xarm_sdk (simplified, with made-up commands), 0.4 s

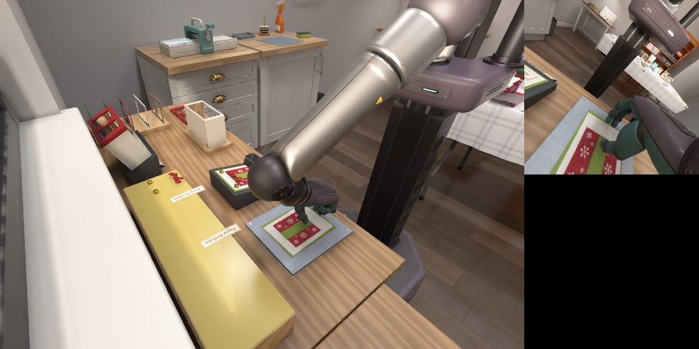R 482 53 29, -17 -1 -99, -99 1 17, 28, tips 14 24 125, 23 68 125, 7 67 126, -10 40 66, -21 39 59. Base. Camera 855 337 486, -49 -63 -60, -79 62 0
arm.set_servo_cartesian([481.5, 52.9, 28.8, 170.4, -0.6, -90.3])
arm.set_gripper_position(250)
arm.move_thumb(14.5, 24.4, 124.9)
arm.move_index(23.5, 67.7, 125.4)
arm.move_middle(6.7, 67.5, 125.6)
arm.move_ring(-9.7, 40.1, 66.4)
arm.move_little(-21.4, 38.7, 59.4)
base.move(0.0, 0.0, 0.0)

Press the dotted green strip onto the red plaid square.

arm.set_servo_cartesian([502.6, 51.9, 36.7, 169.8, -0.6, -90.4])
arm.set_gripper_position(215)
arm.move_thumb(15.2, 27.3, 124.5)
arm.move_index(23.5, 67.7, 125.5)
arm.move_middle(6.7, 67.6, 125.6)
arm.move_little(-21.2, 38.7, 59.6)
base.move(-0.2, 0.1, 0.0)
